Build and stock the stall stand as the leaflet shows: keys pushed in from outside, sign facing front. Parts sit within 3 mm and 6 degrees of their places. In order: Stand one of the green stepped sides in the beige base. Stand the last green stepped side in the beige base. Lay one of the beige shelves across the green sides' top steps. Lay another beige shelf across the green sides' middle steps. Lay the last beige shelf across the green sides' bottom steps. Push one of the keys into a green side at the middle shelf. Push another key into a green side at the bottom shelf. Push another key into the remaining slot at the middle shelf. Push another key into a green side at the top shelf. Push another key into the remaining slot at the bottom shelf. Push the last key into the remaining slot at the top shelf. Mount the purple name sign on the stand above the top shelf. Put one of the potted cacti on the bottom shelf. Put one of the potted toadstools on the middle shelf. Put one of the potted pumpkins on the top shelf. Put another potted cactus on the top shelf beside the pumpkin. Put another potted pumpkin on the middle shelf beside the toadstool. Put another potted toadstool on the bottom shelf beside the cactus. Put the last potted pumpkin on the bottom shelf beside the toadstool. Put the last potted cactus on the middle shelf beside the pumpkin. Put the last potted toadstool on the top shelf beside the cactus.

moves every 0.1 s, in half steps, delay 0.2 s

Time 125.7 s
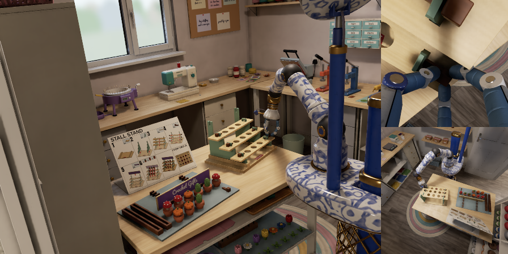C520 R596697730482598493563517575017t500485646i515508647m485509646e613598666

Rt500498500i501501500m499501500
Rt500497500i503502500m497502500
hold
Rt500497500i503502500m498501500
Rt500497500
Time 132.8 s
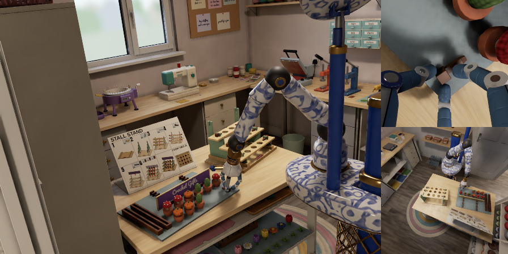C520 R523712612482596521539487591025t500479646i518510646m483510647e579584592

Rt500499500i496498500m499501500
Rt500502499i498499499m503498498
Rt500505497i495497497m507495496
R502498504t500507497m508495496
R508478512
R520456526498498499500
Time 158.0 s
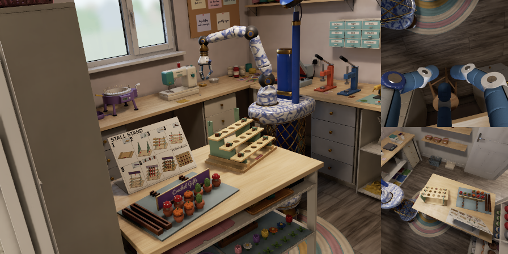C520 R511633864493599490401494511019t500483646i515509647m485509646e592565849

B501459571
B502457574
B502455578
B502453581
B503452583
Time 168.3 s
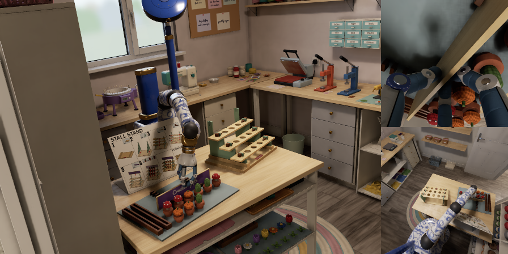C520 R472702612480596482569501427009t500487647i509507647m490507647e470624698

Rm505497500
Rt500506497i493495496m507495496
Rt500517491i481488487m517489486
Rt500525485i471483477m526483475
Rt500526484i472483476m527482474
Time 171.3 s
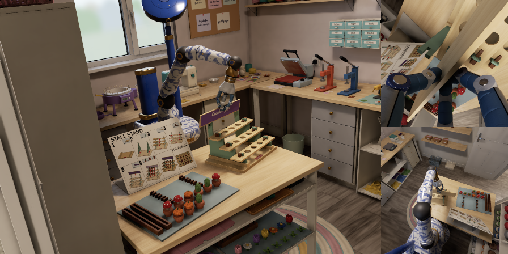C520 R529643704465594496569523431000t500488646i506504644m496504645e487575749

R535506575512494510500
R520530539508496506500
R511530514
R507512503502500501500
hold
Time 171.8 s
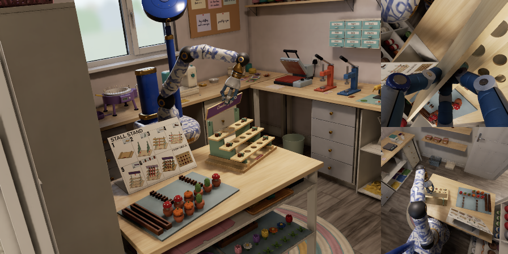C520 R536643724458591502570534437001t500488646i506504644m496504645e492576754

R504502498
R504504498502500501500
R504514498505502507500
R505524497508502512500
R505526497508502509500
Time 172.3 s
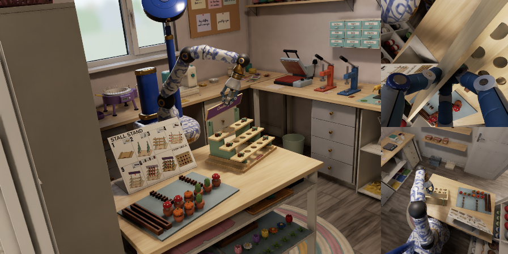C520 R536643724458591503570535438001t500488646i506504644m496504645e493577754

R505518497
R504512498502500501500
R504510498
R506510499
Rt500524485
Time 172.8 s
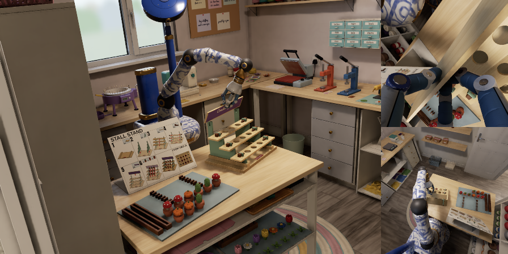C520 R536647724453588508567541439000t500488646i506504644m496504645e496580751

hold
hold
R505506497
R508504496
R509504495
R511504493
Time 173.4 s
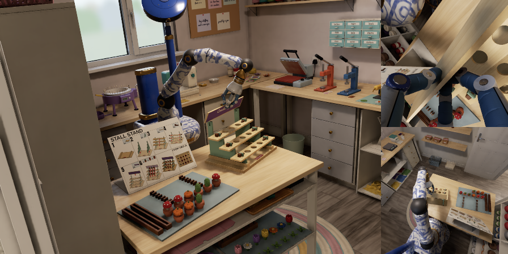C520 R536648724453588508567541439000t500488646i506504644m496504645e497580751

R507502495494500495500
R502500501489500488500
R497500507485500483500
R494502511482500481500
R491504511479500478500
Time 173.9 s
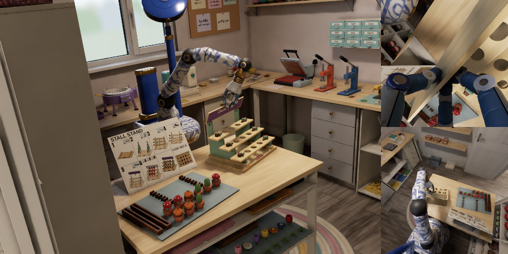C520 R536648724458591503569534437000t500488646i506504644m496504645e495579752

R490504512480498476500
R491506511484498479500
R494510508487500484500
R498512506489500488500
R499514504492500491500
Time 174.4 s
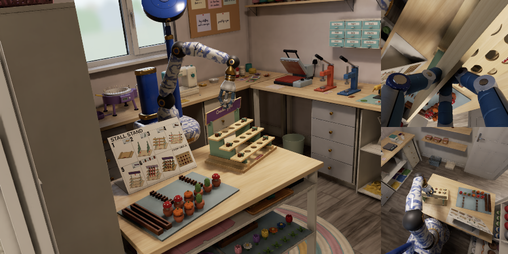C520 R533649726475596487574510433000t500488646i506504644m496504645e481569762

R500514503
R503514500498500499500
R506510499
R506508499
hold
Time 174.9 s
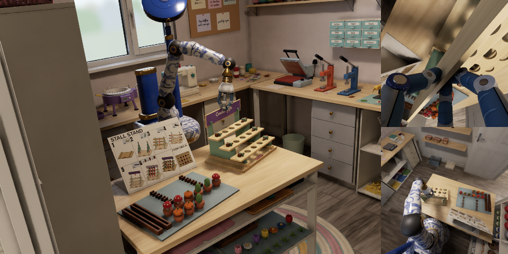C520 R532652727481597483574503433000t500488646i506504644m496504645e477567764

R504506498
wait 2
Rt500513493i485491490m515490489
Rt500499500i499500500m501500500
Ri501500500m499500500
Rt500499500i501501500m499501500
Rt500499499i501500499m499501499
Rt500498499i502501499m498501499
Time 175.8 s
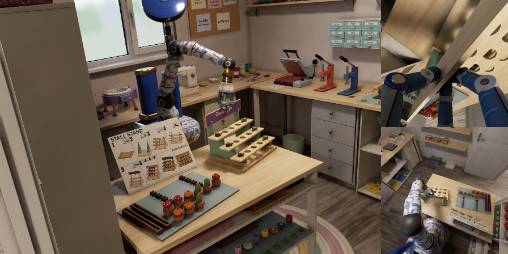C520 R533652727481597482574503433005t500486646i507505645m494505646e477567764

Rt500493500i507503501m491504500
Rt500492501i508504502m491504501
Rt500495501m492503501
Rt500500501i504502501m495502501
R503490500t500502500
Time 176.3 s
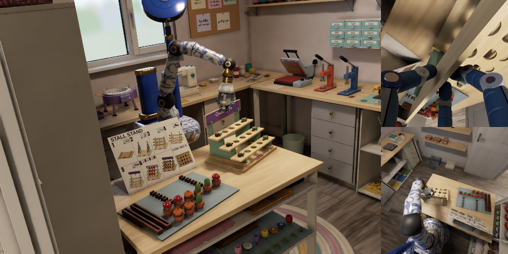C520 R533653727481597482574503433020t500479646i514509646m486509646e477567764

R504466501i502500500
R517452511501502496500i501500500m499500500
R540452530503504490500
R566458546507504485500t500495500i505503500m495502500
R584464552508504481500
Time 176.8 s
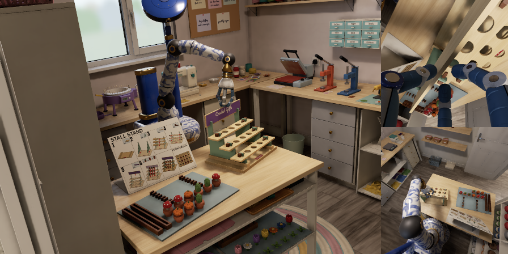C520 R533646728482597483574502432024t500480646i517510646m483510647e475566765

R591468553509506479500
R592470554510506478500
R585476548509504479500
R569484538507504482500
R547492525504502488500
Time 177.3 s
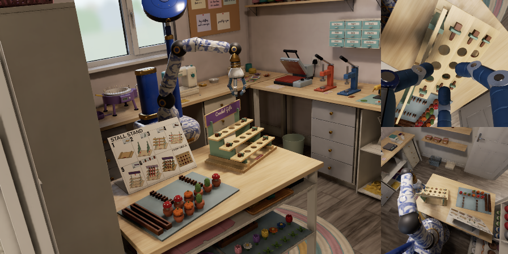C520 R556635743500600491570493429034t500475646i522512646m478512647e480568766

R524498512
R509502502501500498500
hold
hold
hold
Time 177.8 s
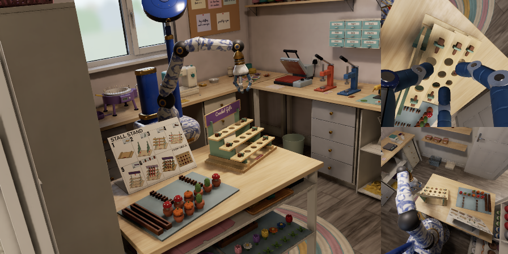C520 R564633748506600493568491427034t500475646i522512646m478512647e484569766

R506502499
R507502501
hold
R506504499
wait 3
B500502501
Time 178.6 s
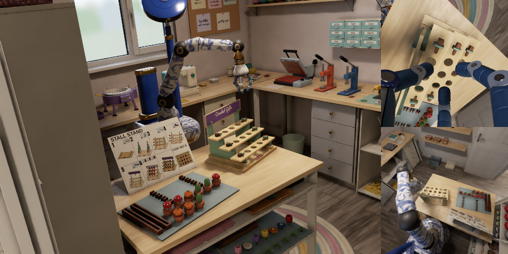C520 R564633748506600493568491427034t500475646i522512646m478512647e484569766

B499507503
B498512505
B498518506
B497522507
B496526509
B495530511
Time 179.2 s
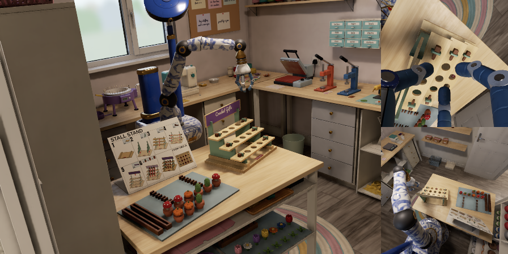C520 R568633752506600493569491428034t500475646i522512646m478512647e488569769

B495535512
B495538514
B494541515
B494544516
B494546517
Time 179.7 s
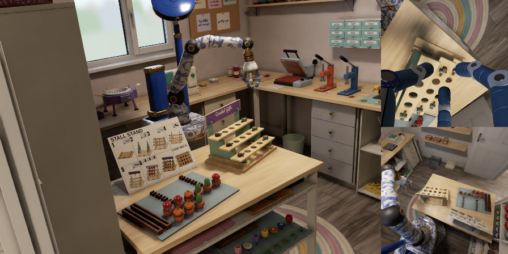C520 R583633770507600494572491431034t500475646i522512646m478512647e501569783

B494547517
B493547517
B493548517
B493547517
R504502498 B494546517
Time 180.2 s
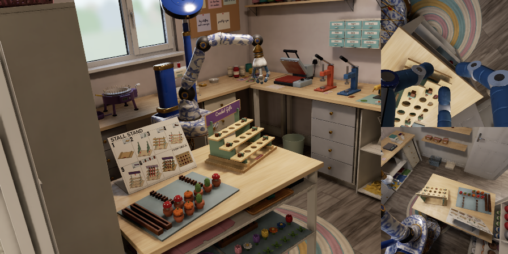C520 R600633792507600494576491435034t500475646i522512646m478512647e519569803

B494544517
B495542516
B495538514
B495535513
B496531511
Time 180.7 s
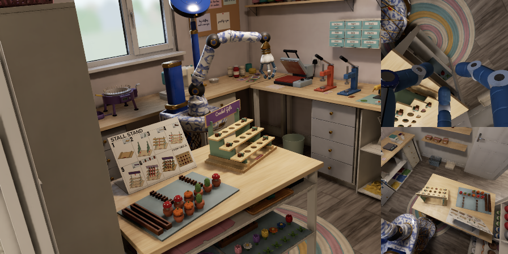C520 R617633819507600494580491440034t500475646i522512646m478512647e536569825

B497527510
B497523508
B497518506
B498513505
B499507503
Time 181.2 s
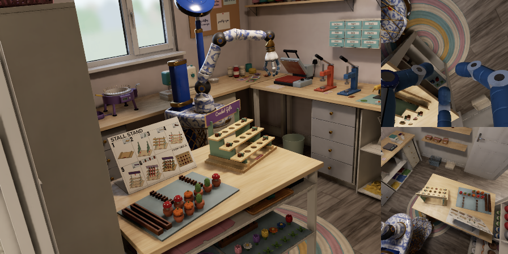C520 R628633838507600495582491444034t500475646i522512646m478512647e546569839

B500503500
B500503496
B500506490
B500509483
B501513477
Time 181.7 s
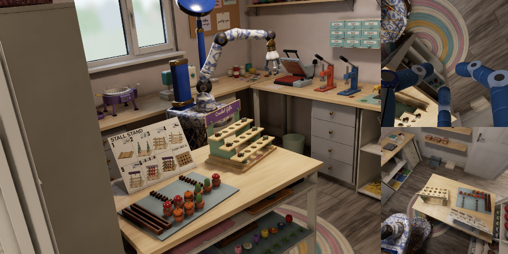C520 R631633843508600495583491444034t500475646i522512646m478512647e549569843

B501516472
B500520466
B500523460
B501526454
B502529449
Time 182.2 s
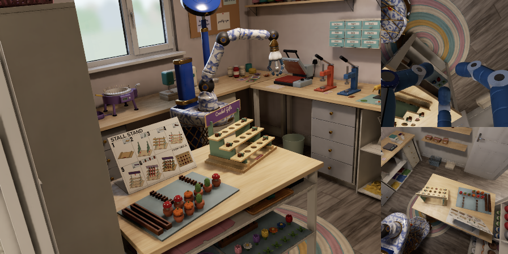C520 R635633837507600494577491437034t500475646i522512646m478512647e553569844

B502533444
B502536439
B502538435
B502540431
B503542427
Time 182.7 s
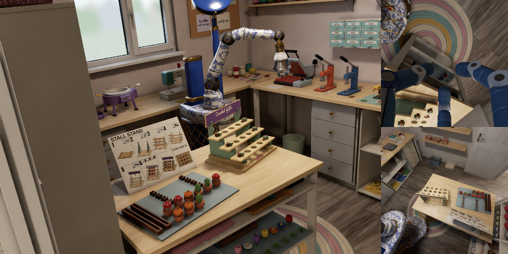C520 R641633822506600493564491423034t500475646i522512646m478512647e561569845

B503544424
B503546421
B504547418
B504548416
B504549415
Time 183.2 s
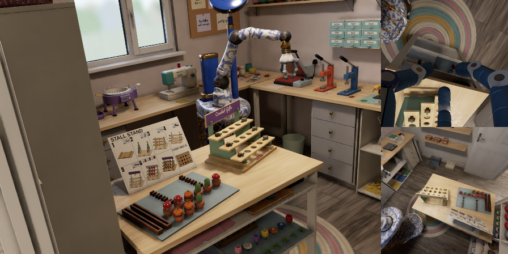C520 R644633801504600492541491409034t500475646i522512646m478512647e573569844

B504550414
B504551412
B504551412
B504551413
B504550413
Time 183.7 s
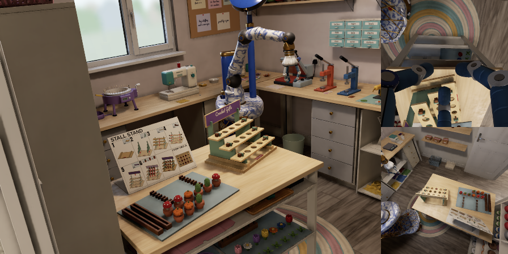C520 R640633776501600491510491401034t500475646i522512646m478512647e587569838

B504550414
B504549415
B503548417
B503546420
B503545423
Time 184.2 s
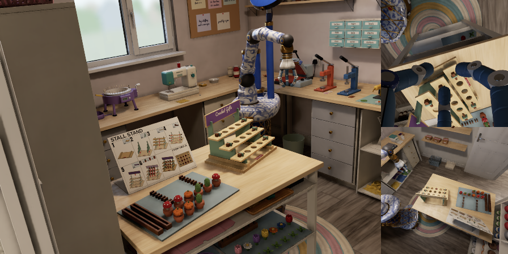C520 R630633755498600491482491402034t500475646i522512646m478512647e598569829

B503543425
B503541429
B503539433
B502537437
B501534442
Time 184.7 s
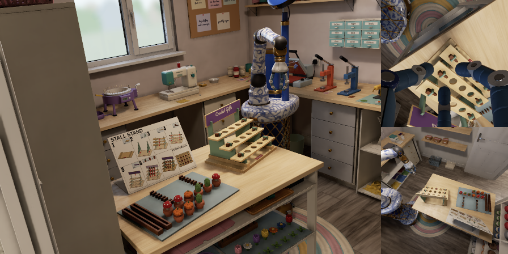C520 R612633736496600492452491413034t500475646i522512646m478512647e604569818

B501531447
B502528451
B501525457
B503522462
B503518468
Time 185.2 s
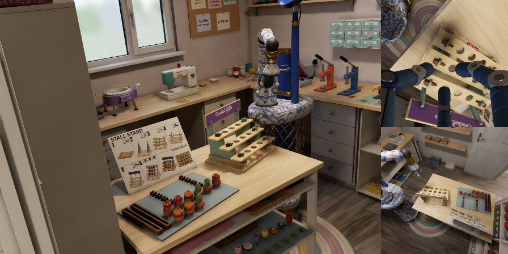C520 R598633727494600493435491424034t500475646i522512646m478512647e608569810

B502515474
B501512480
B501508487
B500504493
B499502498
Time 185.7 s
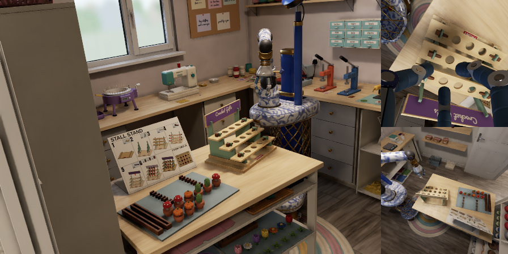C520 R589633723493600494427491432034t500475646i522512646m478512647e609568807

B499503500
B500506500
B500510500
B500515500
B499518500
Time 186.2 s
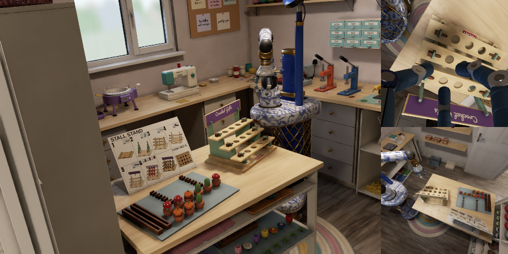C520 R589633722493600494426491433034t500475646i522512646m478512647e610568805

B499521500
B500525501
B500529501
B499531500
B499534500
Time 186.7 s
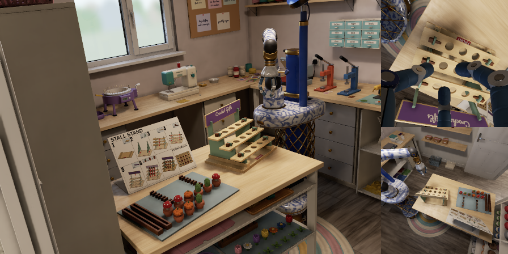C520 R595633714493600494426491433034t500475646i522512646m478512647e616568797

B500537500
B500540500
B500543500
B500545500
B500547500
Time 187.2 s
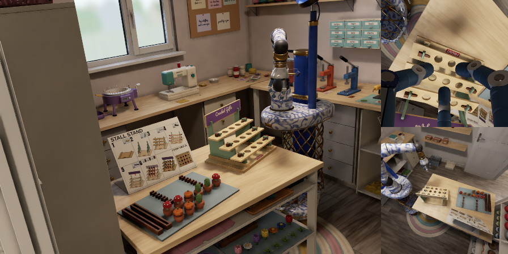C520 R604633700493600494426491433034t500475646i522512646m478512647e626568781

B500549500
B500550500
B500551500
B500552500
B500554500
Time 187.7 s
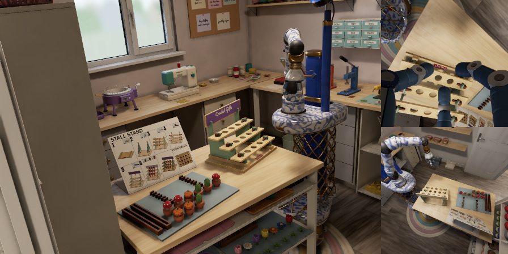C520 R618633679493600494426491433034t500475646i522512646m478512647e640568760

B500554500
B500554500
B500554500
B500554500
B500553500
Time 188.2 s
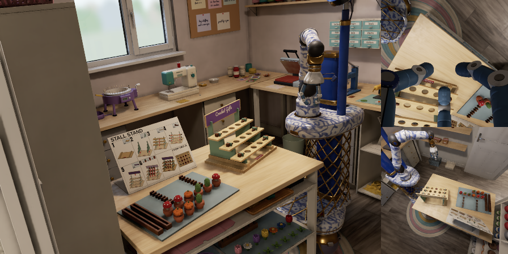C520 R635633653493600494426491433034t500475646i522512646m478512647e656568737

B500552500
B500552500
B500550501
B500548502
B501547500
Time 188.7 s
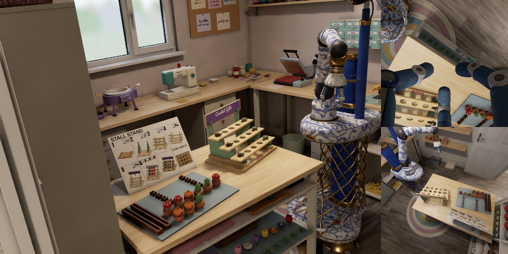C520 R652632632493600493426490433034t500475646i522512646m478512647e671568713

B501545499
B499542500
B499540500
B500538500
B500535500
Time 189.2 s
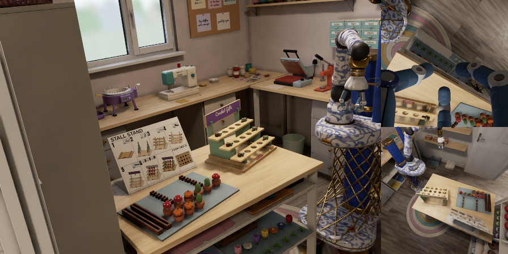C520 R664633610493600494426491433034t500475646i522512646m478512647e683569690

B500532499
B501528499
B500524500
B500521500
B500519500
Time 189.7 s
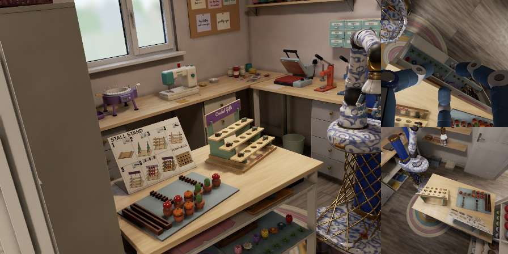C520 R674633594493600494426491433034t500475646i522513646m478512647e694568679

B500515500
B499511500
B500507500
hold
B500502498
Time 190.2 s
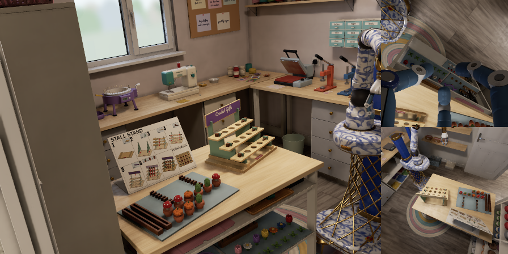C520 R679633587493600494426491433034t500475646i522513646m478512647e699567672

B500505492
B500509485
B500513478
B500517472
B501521465
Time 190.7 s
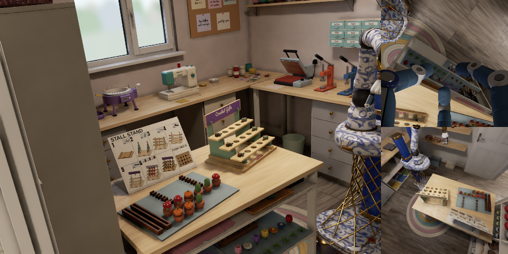C520 R678633586493600494425491435034t500475646i522513646m478512647e700567670

B501524458
B501528452
B501532446
B502535441
B502538436
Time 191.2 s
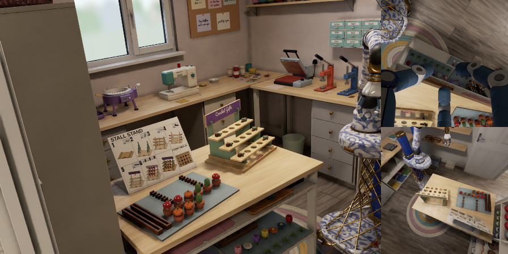C520 R667633583492600495417491446034t500475646i522513646m478512647e700567663

B503540431
B503543427
B503545424
B503547421
B504548418
